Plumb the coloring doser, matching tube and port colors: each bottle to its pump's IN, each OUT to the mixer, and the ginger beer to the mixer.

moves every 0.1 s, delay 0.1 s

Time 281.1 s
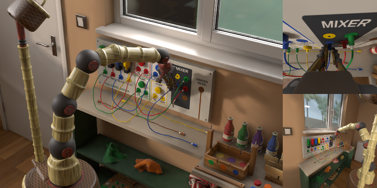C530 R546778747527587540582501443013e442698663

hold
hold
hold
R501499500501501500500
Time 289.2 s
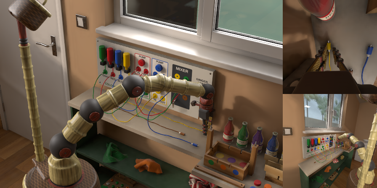C530 R592830717508599512444515419020e491734672

R496499495497502502500
R496499496496502502500
R496499496496501503500
R496500497497501503500
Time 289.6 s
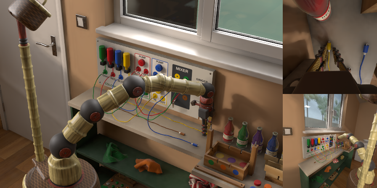C530 R591830715505600507441508419020e492735674

R497501497498501502500
R497501498
hold
hold
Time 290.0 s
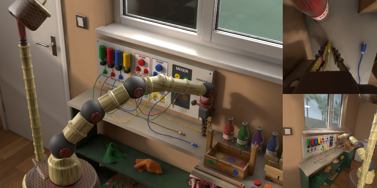C530 R590831714503600505441506420019e493736674

R499500499500500500491
hold
hold
hold
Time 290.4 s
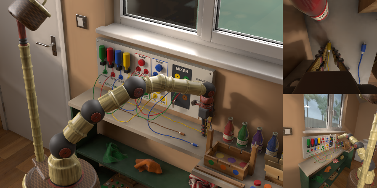C530 R590831714503600505441506420018e493736674

hold
hold
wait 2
R498489498
R497477496499499500500
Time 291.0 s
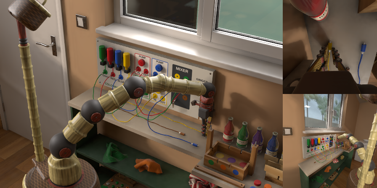C530 R590831714503600505441505420013e492736674

R496462490499497499500
R495456483498495499500
R494451477497493499500
R494450476497493499500
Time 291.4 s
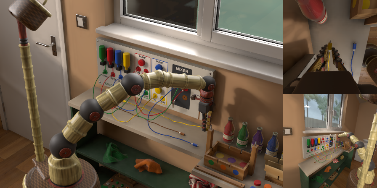C530 R589815709504600503445504417013e488728670

R495449478496493497500
R495448481496493496500
R495446485495493494500
R497445489495494492500
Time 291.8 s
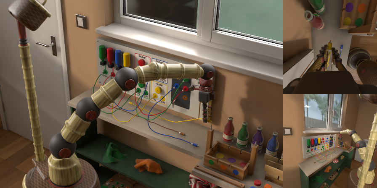C530 R587794700509600498454503411013e480718666

R498444494495495489500
R499443498494495487500
R499443502494496485500
R501443504495497483500
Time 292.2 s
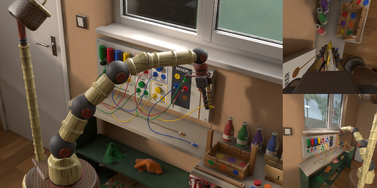C530 R587770698526596492462502407013e469709665

R501444504495497483500
R501444504494497483500
R501444505494497483500
R501443505495496483500
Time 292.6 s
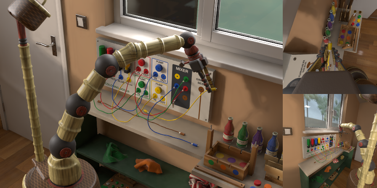C530 R588746700550585486467504406013e458702665

R500443504495496484500
R500443503495497484500
R501443504495497483500
R501443504495496482500
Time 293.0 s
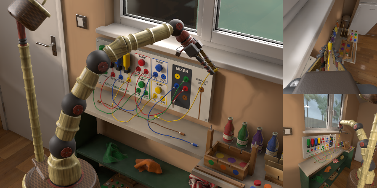C530 R589722702570570483473504404013e450698664

R501444504495496483500
R501444504495497483500
R501447503495497484500
R500452503495497486500
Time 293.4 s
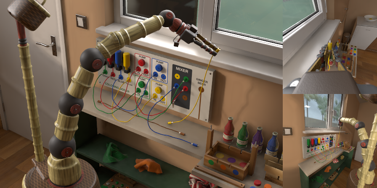C530 R589698704586549483479502402013e444695664

R500462502497498489500
R500474501498498492500
R500487500499499495500
hold
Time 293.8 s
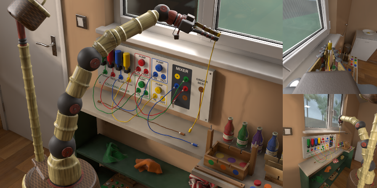C530 R590684706592535484483500402013e443695663

hold
hold
hold
hold
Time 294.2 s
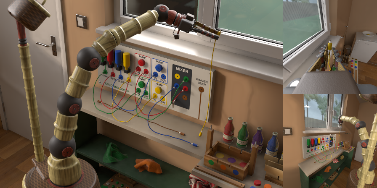C530 R590684706593534484483500402013e442695663

R500498497
R500499496
hold
hold
